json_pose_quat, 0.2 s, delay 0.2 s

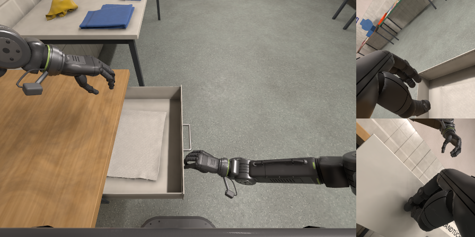R 340 -29 724, 19 74 -64, 15 62 77, 0, tips 11 41 97, 19 39 105, 3 42 104, -10 42 102, -23 44 92. L 466 209 991, 14 -9 -99, -43 89 -14, 30, tips 12 -18 105, 17 -60 105, 3 -61 106, -10 -61 102, -23 -62 92. Base. Head 0 55. Camera 125 0 1334, 57 0 -82, 0 -100 0
{"right": {"position": [0.340, -0.029, 0.724], "rotation": [0.054, 0.108, 0.899, 0.420], "gripper": 0.000, "thumb": [0.011, 0.041, 0.097], "index": [0.019, 0.039, 0.105], "middle": [0.003, 0.042, 0.104], "ring": [-0.010, 0.042, 0.102], "little": [-0.023, 0.044, 0.092]}, "left": {"position": [0.466, 0.209, 0.991], "rotation": [0.055, -0.225, 0.971, -0.061], "gripper": 0.030, "thumb": [0.012, -0.018, 0.105], "index": [0.017, -0.060, 0.105], "middle": [0.003, -0.061, 0.106], "ring": [-0.010, -0.061, 0.102], "little": [-0.023, -0.062, 0.092]}, "base": [0.000, 0.000, 0.000], "head": [0.002, 0.961]}

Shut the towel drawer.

{"right": {"position": [0.340, 0.003, 0.724], "rotation": [0.054, 0.109, 0.899, 0.420], "thumb": [0.007, 0.035, 0.100], "index": [0.023, 0.045, 0.107], "little": [-0.024, 0.045, 0.092]}, "left": {"position": [0.466, 0.210, 0.991], "thumb": [0.012, -0.019, 0.105]}, "head": [0.001, 0.960]}
